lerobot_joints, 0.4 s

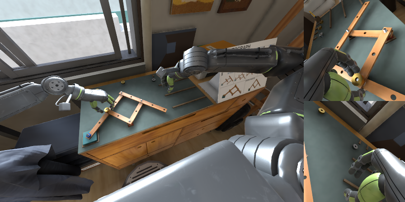R joints 116 68 -109 134 65 -73 71, 417 -238 135, 0 0 -100, 100 -1 0, 30, tips 15 24 124, 24 69 126, 6 69 125, -10 41 66, -21 39 59. L joints 89 43 -97 97 114 -52 -38, 458 85 54, -6 -4 -100, -12 99 -3, 34, tips 15 -22 125, 24 -71 126, 6 -71 125, -10 -41 66, -21 -39 60. Torso joints 350. Base. Head -21 51. Camera 93 -28 493, 58 -23 -78, -36 -93 0
{"right_j1.pos": 116.1, "right_j2.pos": 68.1, "right_j3.pos": -109.2, "right_j4.pos": 134.2, "right_j5.pos": 65.4, "right_j6.pos": -72.7, "right_j7.pos": 71.1, "right_grip.pos": 31, "right_thumb_x.pos": 15.2, "right_thumb_y.pos": 24.3, "right_thumb_z.pos": 124.2, "right_index_x.pos": 23.8, "right_index_y.pos": 69.2, "right_index_z.pos": 125.7, "right_middle_x.pos": 6.5, "right_middle_y.pos": 69.0, "right_middle_z.pos": 125.3, "right_ring_x.pos": -9.7, "right_ring_y.pos": 40.5, "right_ring_z.pos": 65.6, "right_little_x.pos": -20.9, "right_little_y.pos": 38.6, "right_little_z.pos": 59.4, "left_j1.pos": 89.2, "left_j2.pos": 43.3, "left_j3.pos": -96.6, "left_j4.pos": 97.4, "left_j5.pos": 114.5, "left_j6.pos": -51.9, "left_j7.pos": -38.3, "left_grip.pos": 36, "left_thumb_x.pos": 14.8, "left_thumb_y.pos": -22.0, "left_thumb_z.pos": 124.7, "left_index_x.pos": 24.0, "left_index_y.pos": -71.3, "left_index_z.pos": 125.6, "left_middle_x.pos": 6.3, "left_middle_y.pos": -71.2, "left_middle_z.pos": 125.1, "left_ring_x.pos": -9.9, "left_ring_y.pos": -40.6, "left_ring_z.pos": 65.9, "left_little_x.pos": -21.3, "left_little_y.pos": -38.9, "left_little_z.pos": 59.7, "t1.pos": 350.1, "forward.pos": 0.0, "left.pos": 0.0, "turn_left.pos": 0.0, "pan.pos": -21.3, "tilt.pos": 51.0}

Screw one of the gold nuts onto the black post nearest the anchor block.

{"right_j1.pos": 116.2, "right_j2.pos": 68.1, "right_j3.pos": -109.2, "right_j4.pos": 134.3, "right_j5.pos": 65.4, "right_j6.pos": -72.8, "right_j7.pos": 71.1, "right_grip.pos": 31, "right_thumb_x.pos": 15.4, "right_thumb_y.pos": 23.6, "right_thumb_z.pos": 124.3, "right_index_x.pos": 23.8, "right_index_y.pos": 69.1, "right_index_z.pos": 125.8, "right_middle_x.pos": 6.5, "right_middle_y.pos": 68.9, "right_middle_z.pos": 125.3, "right_ring_x.pos": -9.7, "right_ring_y.pos": 40.6, "right_ring_z.pos": 65.8, "right_little_x.pos": -21.1, "right_little_y.pos": 39.0, "right_little_z.pos": 59.5, "left_j1.pos": 84.2, "left_j2.pos": 35.3, "left_j3.pos": -89.1, "left_j4.pos": 82.8, "left_j5.pos": 124.7, "left_j6.pos": -73.4, "left_j7.pos": -72.3, "left_grip.pos": 36, "left_thumb_x.pos": 14.7, "left_thumb_y.pos": -22.2, "left_thumb_z.pos": 124.7, "left_index_x.pos": 23.8, "left_index_y.pos": -72.1, "left_index_z.pos": 125.6, "left_middle_x.pos": 6.5, "left_middle_y.pos": -71.9, "left_middle_z.pos": 125.0, "left_ring_x.pos": -9.9, "left_ring_y.pos": -40.6, "left_ring_z.pos": 66.0, "left_little_x.pos": -20.8, "left_little_y.pos": -38.6, "left_little_z.pos": 59.9, "t1.pos": 350.4, "forward.pos": -0.1, "left.pos": -0.2, "turn_left.pos": 0.0, "pan.pos": -21.2, "tilt.pos": 51.0}
